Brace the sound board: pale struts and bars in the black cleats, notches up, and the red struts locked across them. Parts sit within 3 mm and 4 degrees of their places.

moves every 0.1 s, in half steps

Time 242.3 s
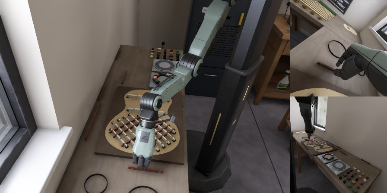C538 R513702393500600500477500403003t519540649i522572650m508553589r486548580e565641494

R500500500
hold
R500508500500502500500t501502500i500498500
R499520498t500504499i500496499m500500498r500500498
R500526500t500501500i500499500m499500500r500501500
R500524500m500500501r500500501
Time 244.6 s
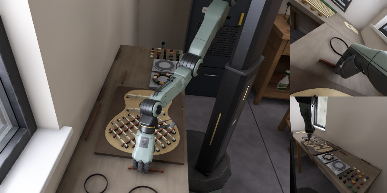C538 R513710393500600500477500403000t519546648i522566650m508552584r486549575e565641493

R500480500m500500496r500501497
R501474502
R503466510500504500500m500500496r500501497
R506460528502510499500
R507458542500516500500m500500497r500501497
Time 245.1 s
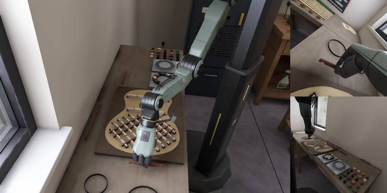C538 R514702396500600500473500404000t519546648i522566650m508552579r486550570e567645497

R508464554500522500500m500501498
R512470562500524500500
R512476569500528500500m500501498r500501499
R513484576500534500500
R513490580500536500500
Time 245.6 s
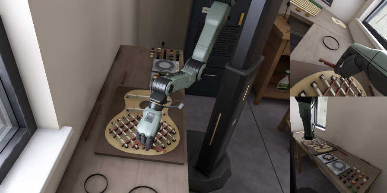C538 R517694413499600498449498414000t519546648i522566650m508554576r486551568e577658511

R515496579500536500500
R515498576500536500500
R514500575502536499500
R513502573502538499500
R513502570501538502500
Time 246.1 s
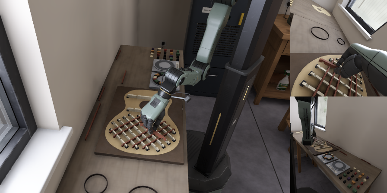C538 R521693434498600497423497437000t519546648i522566650m508554575r486551568e588666525

R513502570501536502500
R513502570501536502500
R512502569501538502500
R512502569501538502500
R512502572501536502500
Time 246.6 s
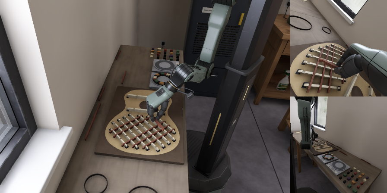C538 R525693454496600497406495468000t519546648i522566650m508554575r486551568e596670537

R514502575503536500500
R514502577502538499500
R515502579501538502500
R515502582501536502500
R515504589503536500500
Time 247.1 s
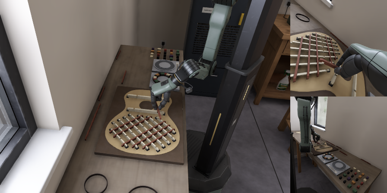C538 R529693476494600498400494502000t519546648i522566650m508554575r486551568e603672548

R515510589503534500500
R514518577503528500500
R509526558503520500500
R505530529503512500500
R502526509
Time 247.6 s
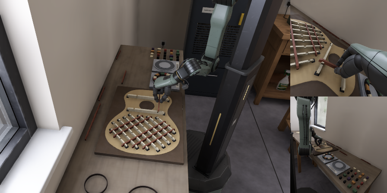C538 R532698494494600501403494525000t519546648i522566650m508554575r486551568e610672558

R501512502500500500500
R500502500
R500500500
hold
R500500500
hold
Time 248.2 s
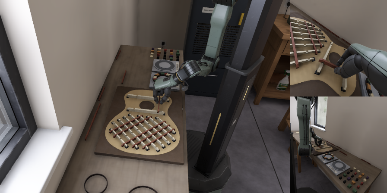C538 R532700494494600501403494525000t519546648i522566650m508554575r486551568e610672559

R500504503501500502500
R500512503
R500518500
R497514500
R497508500
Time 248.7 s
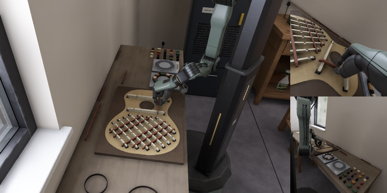C538 R532703494493600501403493525000t519546648i522566650m508554575r486551568e611672559

R498508501
R498508501
R500508500
R500506500
R500504500
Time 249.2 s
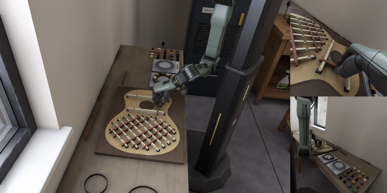C538 R531705494493600501403493525000t519546648i522566650m508554575r486551568e611672560

Rt502508498
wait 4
R500502500
hold
hold
Rt501504499i500495499
Rt500501500i500499500
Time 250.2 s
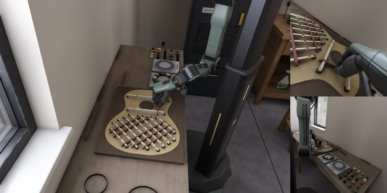C538 R531705494493600501403493525000t519546648i522567650m508554575r486551568e611672560

Rt500499500i500501500
Rt500499500
Rt500498500
Ri500501500
Rt500495500i499504499
Rt500494500i499505499
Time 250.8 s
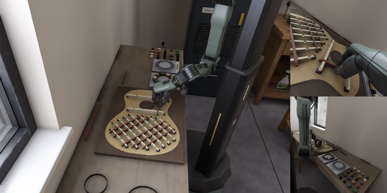C538 R531705494493600501403493525000t519544648i521570650m508554575r486551568e611672560

Rt500494500i499503500
Ri500501500
R502498499t500495501
R502492499i500499500
R500484500t500498501m500500501r500500501
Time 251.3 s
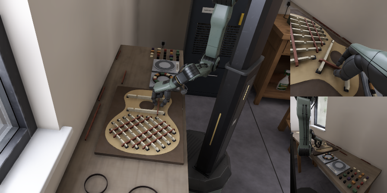C538 R532704494493600501403493525006t519538649i521572650m508554575r486551568e611672560

R500476500t500502500m500500505r500498505
R493468508m500499505r500499506
R481460525m500499509r500499506
R467462545m500500506r500499506
R452472566500500497500m500501505r500499505
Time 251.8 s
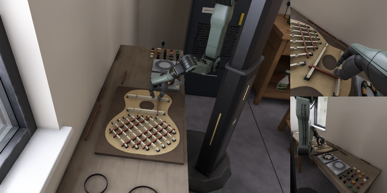C538 R526694501494600501403494524003t519540649i521572650m508553585r486549577e611672559

R443484581m500500503r500499504
R443492584i500501500m500500503
R443498581500500500500
R443500581502500499500m500500502
R442500582502500499500
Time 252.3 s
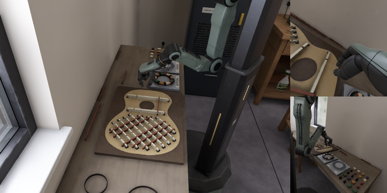C538 R511693524497600501403496524004t519540649i521572650m508553589r486548579e613672557

R440500583
R439500584500500500500
R439500584502500499500
R440500586502500499500
R439500584
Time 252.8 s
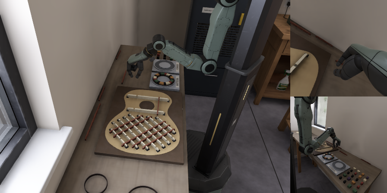C538 R494693548498600500403498524004t519540649i521572650m508553589r486548579e605672554

R439504584502500499500
R440510583
R444518578500502500500
R454528565500502500500
R465534547
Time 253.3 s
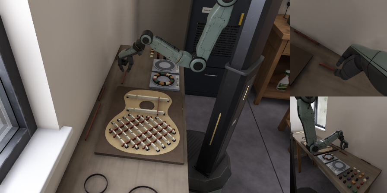C538 R480698569500600500403500524004t519540649i521572650m508553589r486548579e591671556

R483534523
R495528506
hold
R502504499500500500500
hold
hold
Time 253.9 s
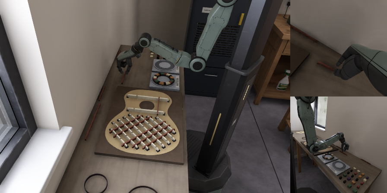C538 R479702571500600500403500524004t519540649i521572650m508553589r486548579e590671557

R499512498t500502500i500498500
R499524498500498500500t500504499i500496499m500500499r500500499
R499526498t500501500i500499500m500500501r500500501
R500522500t500502500i500498500m499500500r501500500
R500520500t500502500i500498500m500500498r500500498
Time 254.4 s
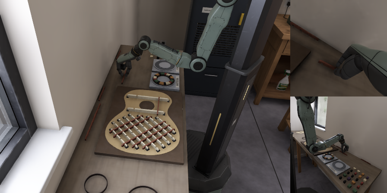C538 R478707571500600500403500523000t519542648i521570650m508553589r487548580e591671556

R500516500t500499500i500501500m500500501r500500501
R502508499t500499500i500501500m500500501r500500501
hold
R500500500
hold
Rt500501500i500499500
Rt500504500i500496500
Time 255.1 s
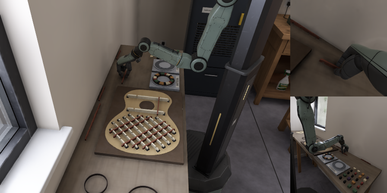C538 R478710571500600500403500523000t519543648i522570650m508553590r487548580e592671556

hold
Rt500504500i500496500
Rt500501500i500499500
Rt501504498i501495498m500500498r500500498
Rt501507497i501493497m500499496r500500496
